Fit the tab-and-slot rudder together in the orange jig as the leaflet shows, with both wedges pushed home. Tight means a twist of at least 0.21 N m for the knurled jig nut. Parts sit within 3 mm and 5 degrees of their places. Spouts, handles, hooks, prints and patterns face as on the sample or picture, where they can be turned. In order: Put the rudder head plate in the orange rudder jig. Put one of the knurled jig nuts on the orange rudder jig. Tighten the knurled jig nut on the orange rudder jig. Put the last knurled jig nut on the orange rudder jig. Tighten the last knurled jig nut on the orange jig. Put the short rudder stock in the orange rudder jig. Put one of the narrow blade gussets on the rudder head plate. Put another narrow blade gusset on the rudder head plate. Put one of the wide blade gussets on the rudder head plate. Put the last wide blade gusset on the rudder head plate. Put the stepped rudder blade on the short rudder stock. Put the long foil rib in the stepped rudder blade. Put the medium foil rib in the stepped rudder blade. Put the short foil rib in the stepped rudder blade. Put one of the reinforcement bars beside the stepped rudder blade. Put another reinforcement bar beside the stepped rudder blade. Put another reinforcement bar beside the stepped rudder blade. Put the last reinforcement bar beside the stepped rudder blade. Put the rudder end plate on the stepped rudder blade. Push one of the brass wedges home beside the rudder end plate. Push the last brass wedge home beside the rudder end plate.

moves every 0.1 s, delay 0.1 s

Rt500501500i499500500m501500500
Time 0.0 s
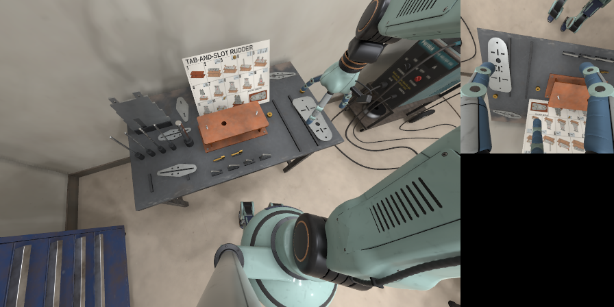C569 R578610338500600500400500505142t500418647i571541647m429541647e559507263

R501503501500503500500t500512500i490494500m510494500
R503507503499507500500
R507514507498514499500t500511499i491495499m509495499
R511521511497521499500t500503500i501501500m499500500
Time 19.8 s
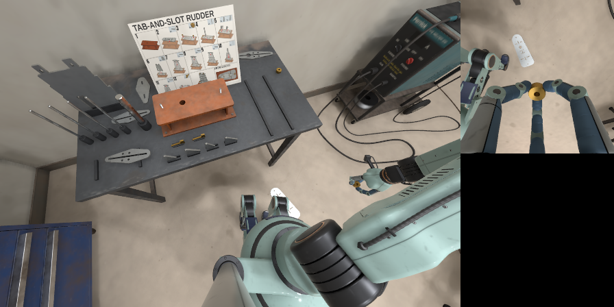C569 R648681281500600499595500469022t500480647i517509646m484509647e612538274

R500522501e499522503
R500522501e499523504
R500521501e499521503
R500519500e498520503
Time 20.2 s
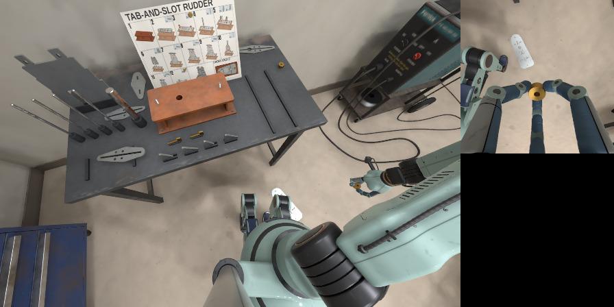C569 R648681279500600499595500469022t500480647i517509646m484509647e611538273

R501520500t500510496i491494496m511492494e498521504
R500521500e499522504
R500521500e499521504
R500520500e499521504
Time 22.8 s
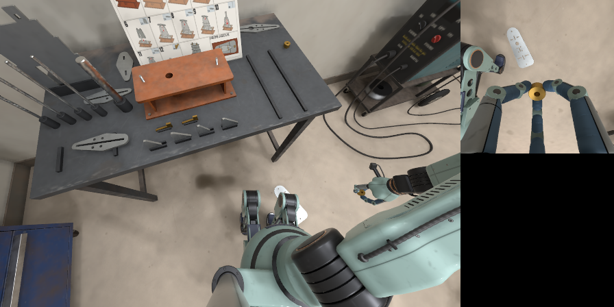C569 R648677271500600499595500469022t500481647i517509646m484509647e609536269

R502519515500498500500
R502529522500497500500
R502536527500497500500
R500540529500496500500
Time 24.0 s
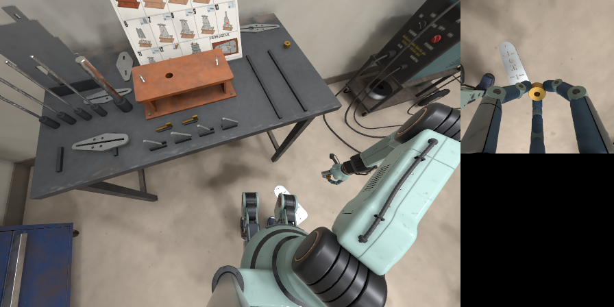C569 R642723300500600499599500483022t500481647i517509646m484509647e615576290

R481541517501496500500t500510495i490495495
R479541516501496500500
R478540514501497499500
R476541512500497499500
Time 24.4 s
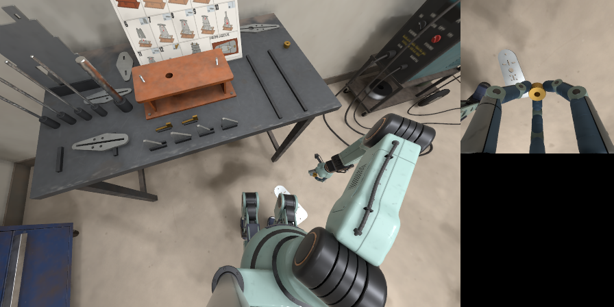C569 R633741307500600499599500488022t500481646i517509646m484509647e611593296

R476540510500496500500
R474540509501496500500
R473539507501497500500
R472539504500497500500
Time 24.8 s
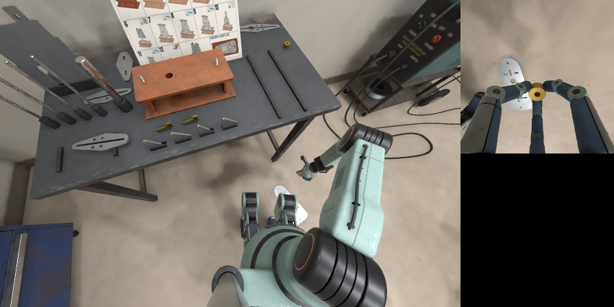C569 R622759311500600499600500493022t500481646i517509646m484509647e604609300

R471539503500496500500
R470538501501496500500
R470537498501497500500
R469537496501497500500
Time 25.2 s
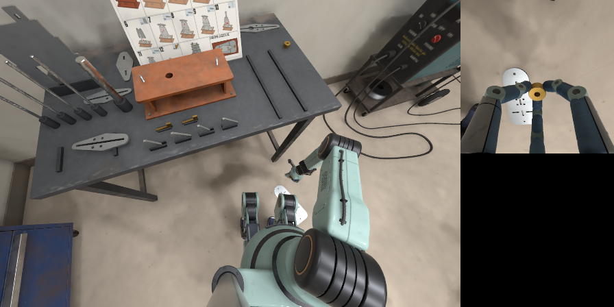C569 R609776311500600499600500498022t500481646i517509646m484509647e595626301

R468536494501497500500
R469534493500497500500
R472531492500497500500
R478524493500497500500
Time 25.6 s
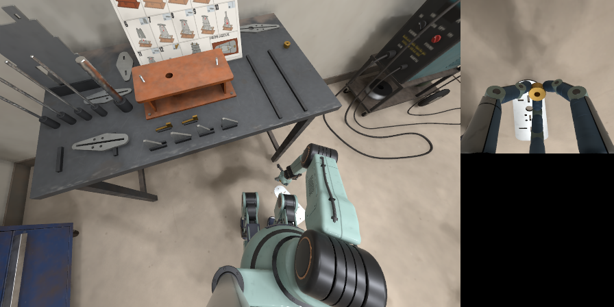C569 R595791307500600500600500503022t500481646i517509646m484509647e586640298

R485516496
R493507499
hold
hold
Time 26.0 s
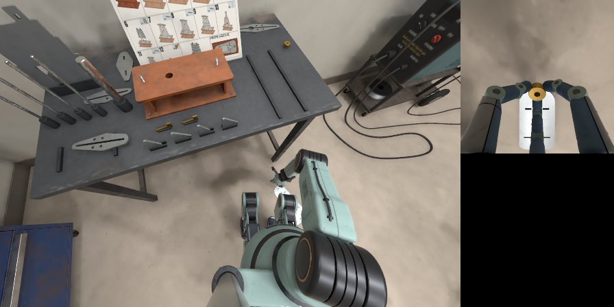C569 R589797306500600500600500505022t500481646i517509646m484509647e580648296

hold
hold
R500504501
R499509502
R498512502500499501500
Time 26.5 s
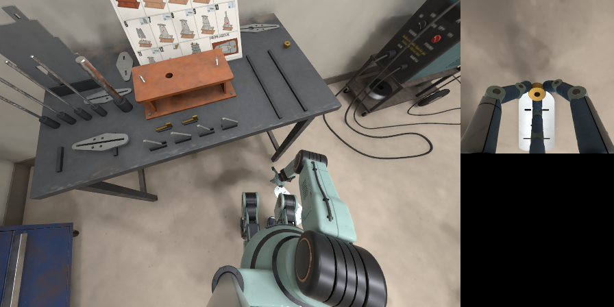C569 R589798306500600500600500505022t500481646i517509646m484509647e580648295

R498512502
R499512502
R499512503
R498511502
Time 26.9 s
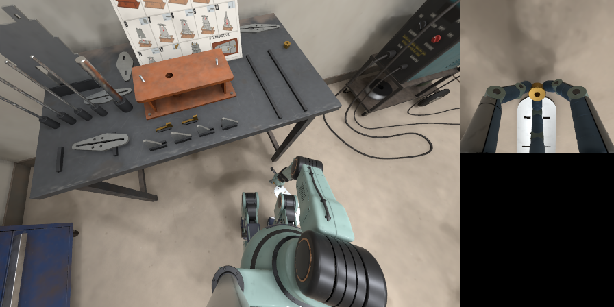C569 R589803306499600500600501506022t500481646i517509646m484509647e579654291

R498509502
R499505501
R500502500
hold
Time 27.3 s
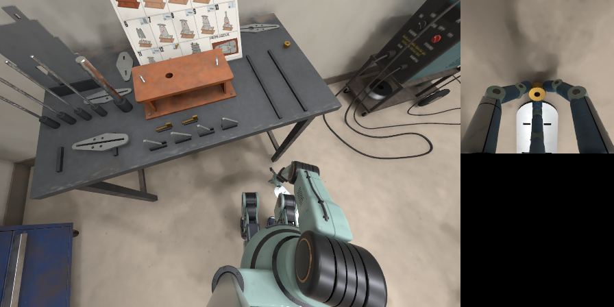C569 R588806307499600500600501506022t500481646i517509646m484509647e577659287

hold
R500500500
R500502500
R500504500
R500505500
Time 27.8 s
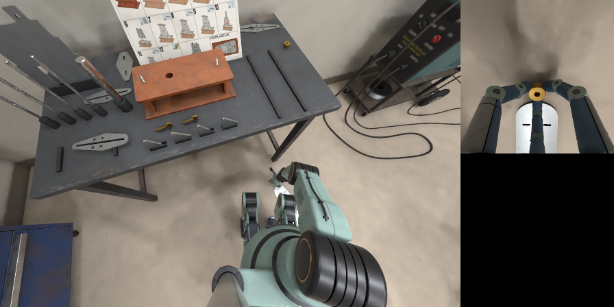C569 R588807307499600500600501506022t500481646i517509646m484509647e577660286

R500505500501500499500
R500504501501501499500
R500500500500500500500
hold
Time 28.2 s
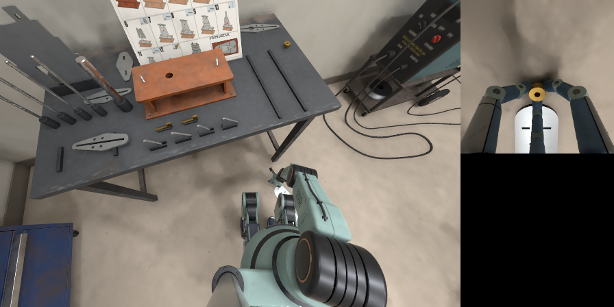C569 R588808308500600501600500505022t500481646i517509646m484509647e576662284

hold
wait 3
Rt500509496i491495496m511492494
Rt500504498i496497498m505496497
Rt500499500i501500500m499500500
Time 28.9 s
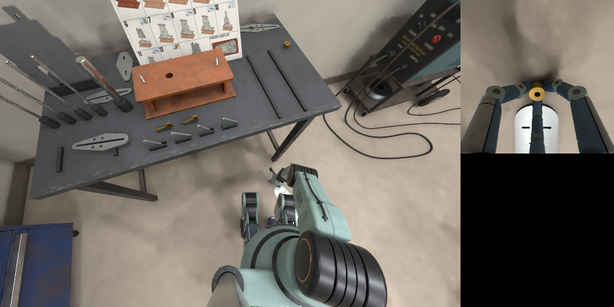C569 R588808307500600500600500506022t500481646i517509646m484509647e576662284

Rt500498500i502501500m498501500
Rt500496500i503503500m496502500
R499500500i503502500
Ri502501500m497502500
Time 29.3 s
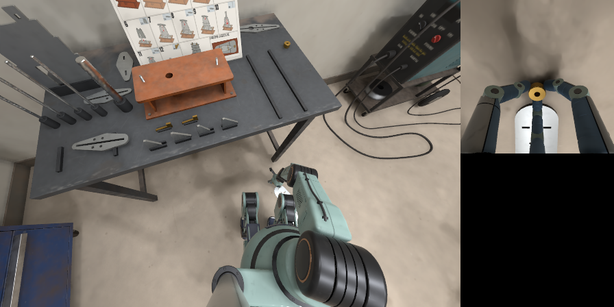C569 R588808307500600500600500506027t500478646i519510646m482511647e576662284

R500500500i501501500m497501500
Rm498501500
hold
Rt500499500
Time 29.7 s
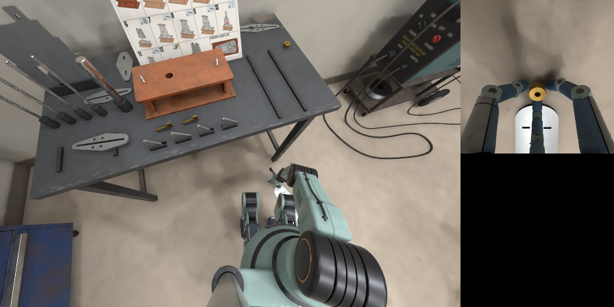C569 R588808307500600500600500506033t500476646i521512646m478512647e576662284

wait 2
R500495500
R500490500
R500487500
R501487498t500494500i506503500m495503500
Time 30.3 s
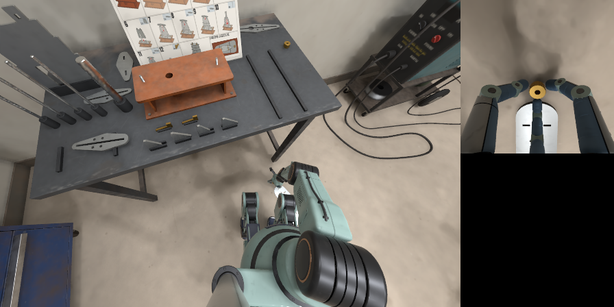C569 R588806307500600501600500506034t500475646i521512646m478513647e577659287

R505489493t500482500i516509500m484509500
R508493487t500471500i526515500m475515500
R510496484500501500500t500471500i527515500m474515500
R511498483t500480500i519511500
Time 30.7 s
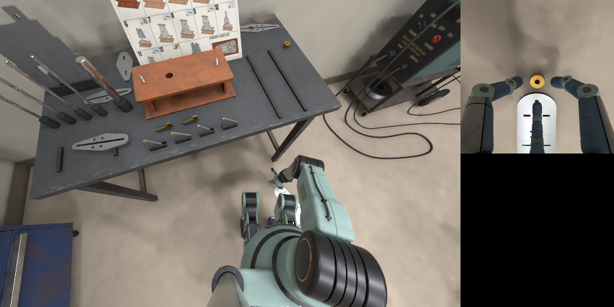C569 R590802305500600500600500506063t500459647i534519647m466520647e580653291

R510499483
R511499483
R511498482
R511498483
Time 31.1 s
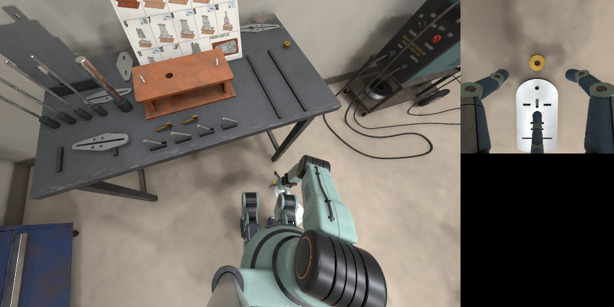C569 R595801297500600500600500505104t500440647i552530647m448530647e585652290

R509499485
R507499488500500499500
R504499493
hold
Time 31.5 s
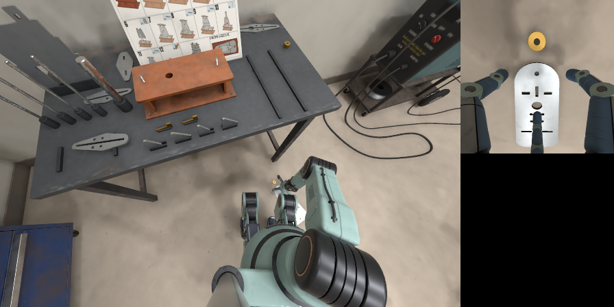C569 R599801291500600500600500505105t500439647i552530647m448530647e589651289

hold
hold
R499503500
R499506499
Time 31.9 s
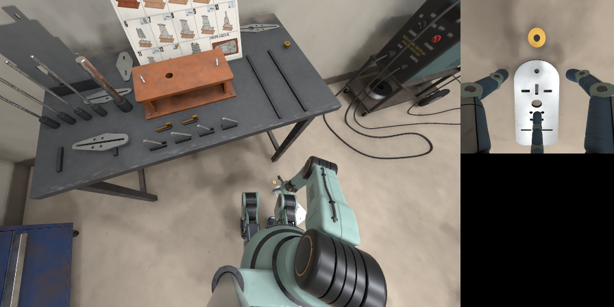C569 R599800290500600499600500505105t500439647i552530647m448530647e590651289

R499508499
R500509500501500500500
R500510499
R500509500
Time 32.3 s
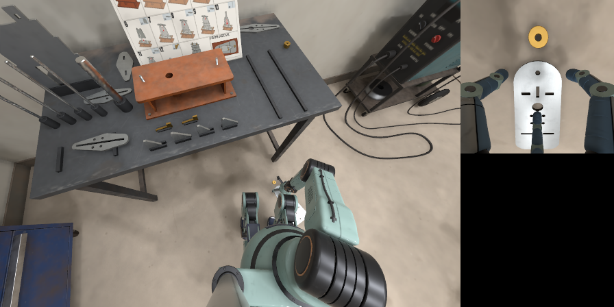C569 R599804290500600500600500505105t500439647i552530647m448530647e589654286

R499508500
R500506500
R500505500
R500504500
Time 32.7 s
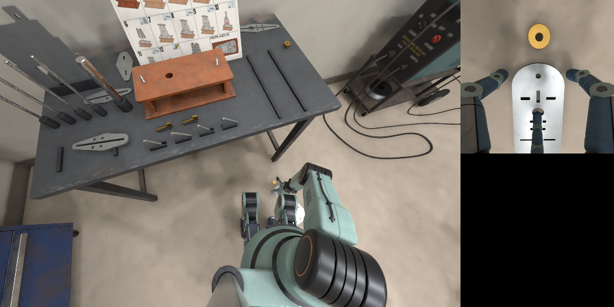C569 R599807289501600501600499505105t500439647i552530647m448530647e587658284

R500503501
hold
hold
hold
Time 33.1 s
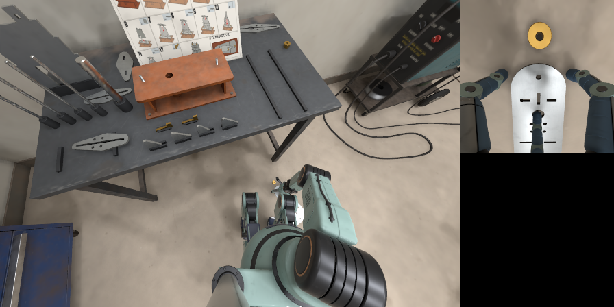C569 R599808289500600501600499505105t500439647i552530647m448530647e587659283

hold
R501502500499500501500
R501504501
R501505500
R500506499m500501500
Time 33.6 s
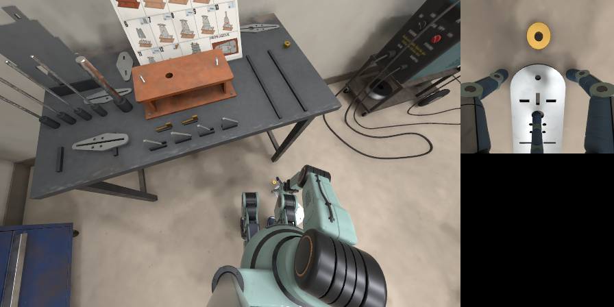C569 R599808290500600500600500505105t500439647i552530647m447529647e587660282

R499500500
Rm501503501
Rm501501500
R500500499
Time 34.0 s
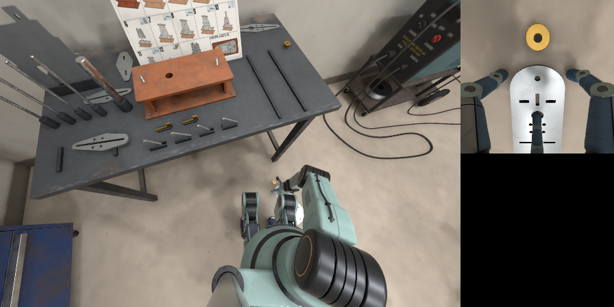C569 R599809290500600500600500505106t500439647i553530646m447530646e587660282

hold
hold
Rt500505500i495498500m505497500
hold
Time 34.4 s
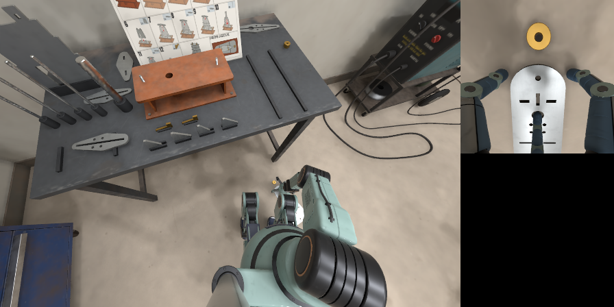C569 R599808290500600500600500505106t500439647i553530647m448530646e587660282

hold
Rt500502500i495497500m505497500
Ri495497500m505497500
Rt500498500
Rt500496500i495497500m500499500
hold
Rt500501500i499499501m501499501
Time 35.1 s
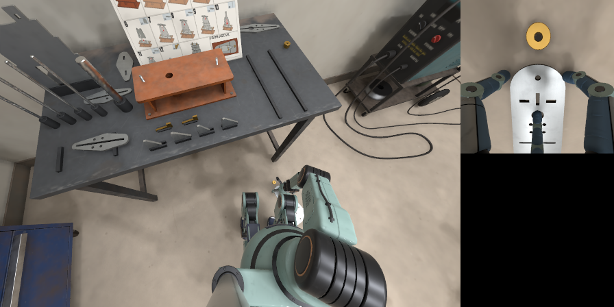C569 R599808290500600500600500505096t500441647i546527646m452528646e587660282

Rt500508500i492495500m510495500
hold
Rt500506500m510495500
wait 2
R499501499
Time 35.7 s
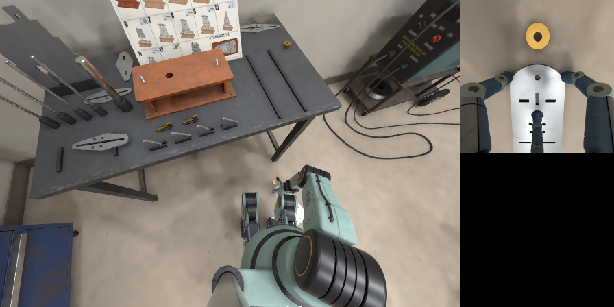C569 R599808290500600500600500505089t500448647i545526647m454527646e587660282

hold
Rm508495500
hold
Ri492496500
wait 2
R499502499
hold
R499502499
hold
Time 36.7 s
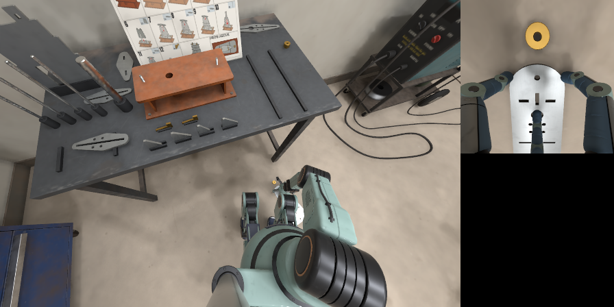C569 R599808290500600500600500505089t500447647i545525647m453527646e587660282

Ri493497500
Rt500503500m509496500
hold
hold
R499501499
R500500499
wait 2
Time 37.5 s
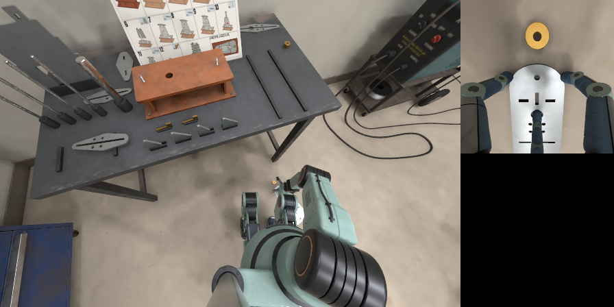C569 R599808290500600500600500505089t500447647i545525647m454526646e587660282

R500500500
R500499500
hold
Rm507497500
hold
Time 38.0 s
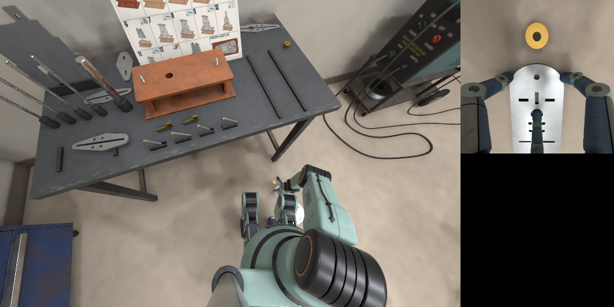C569 R599808290500600500600500505087t500448647i543525647m455526647e587659282

hold
Rt500501500i497499500m503499500
Rt500499500i501500500m500499500
Rt500498500i502501500m498501500
Rt500495500i504502500m496502500
Rt500493500i507504500m495503500
Rt500496500i507504500m495503500
Ri504503500m498502500
Ri501501500
